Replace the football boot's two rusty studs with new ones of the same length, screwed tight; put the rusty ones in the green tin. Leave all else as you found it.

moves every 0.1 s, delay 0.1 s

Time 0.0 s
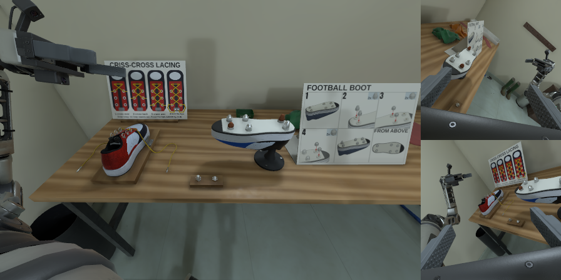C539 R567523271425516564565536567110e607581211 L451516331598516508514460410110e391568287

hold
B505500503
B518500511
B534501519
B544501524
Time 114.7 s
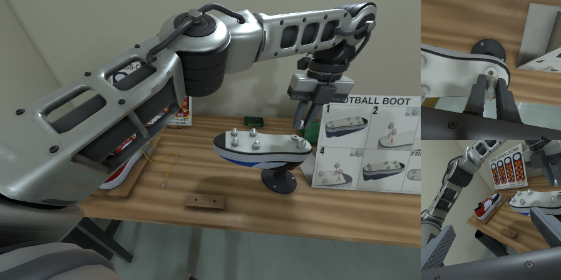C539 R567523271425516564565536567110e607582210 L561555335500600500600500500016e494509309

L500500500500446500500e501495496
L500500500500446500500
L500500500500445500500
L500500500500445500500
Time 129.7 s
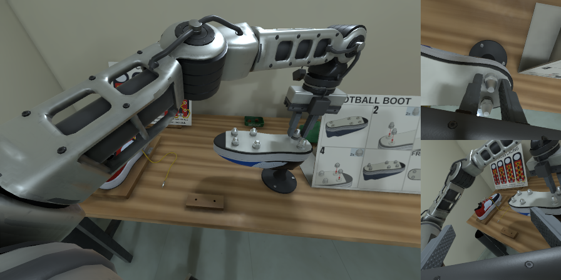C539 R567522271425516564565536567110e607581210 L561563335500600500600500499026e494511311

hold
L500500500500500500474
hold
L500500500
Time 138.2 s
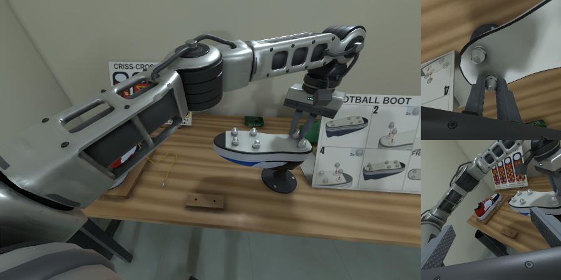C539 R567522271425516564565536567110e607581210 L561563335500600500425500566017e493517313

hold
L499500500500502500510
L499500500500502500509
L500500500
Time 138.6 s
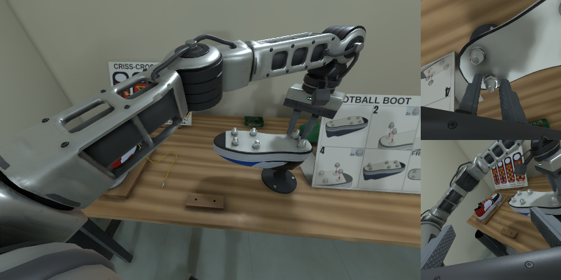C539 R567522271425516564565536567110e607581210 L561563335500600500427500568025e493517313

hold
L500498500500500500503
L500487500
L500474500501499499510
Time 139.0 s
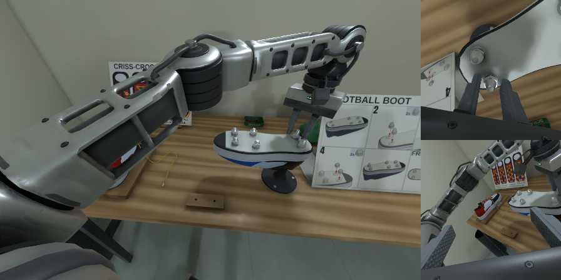C539 R567522271425516564565536566110e607581210 L561561335500600500427500568028e494516312

L499466499503497496500
L498465499505494493511e481477505
L497470499506492490500
L497476498507491489510
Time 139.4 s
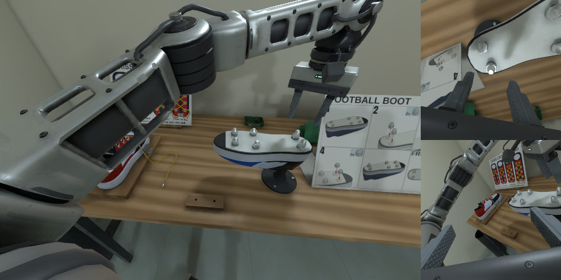C539 R567523271425516564565536567110e607581210 L561547335509599507422503562049e487508314

L497479498506490488500
L497479498506490487510
L497479497506491487500
L497478497505491487511
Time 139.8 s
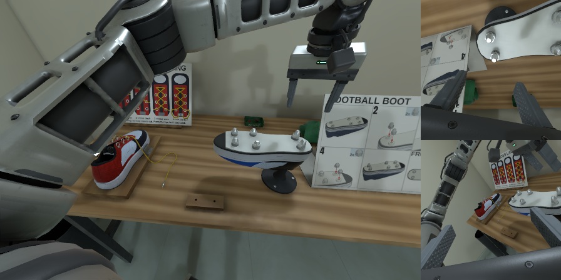C539 R567523271425516564565536567110e607582210 L559538334526595519415513551069e475502318

L497478497504491486500
L497479498504492487500
L498487499503495492500
hold
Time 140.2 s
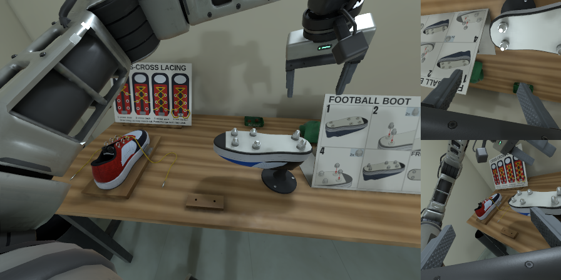C539 R567523271425516564565536567110e607582210 L558530333539588528413525543080e467499319

hold
hold
hold
hold
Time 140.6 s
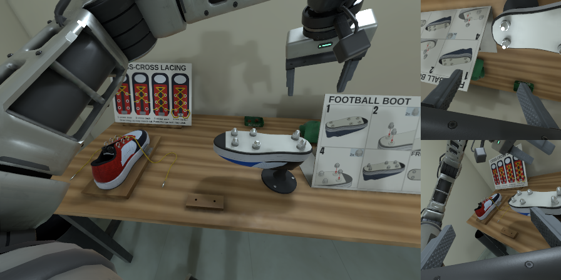C539 R567523271425516564565536567110e607581210 L558530333539588528413525543080e467499319

hold
hold
hold
hold
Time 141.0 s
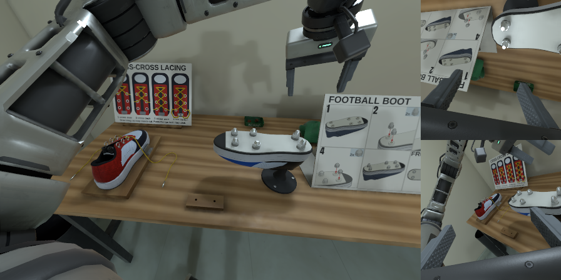C539 R567523271425516564565536567110e607581210 L558530333539588528413525543080e467499319

hold
hold
hold
hold
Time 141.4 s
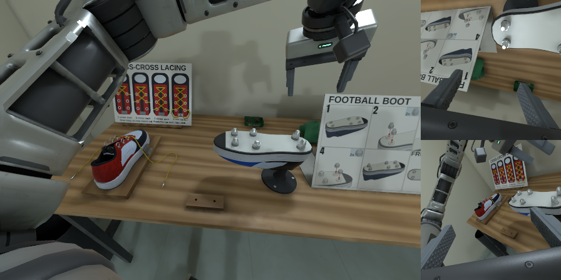C539 R567523271425516564565536567110e607581210 L558530333539588528413525543080e467499319

done
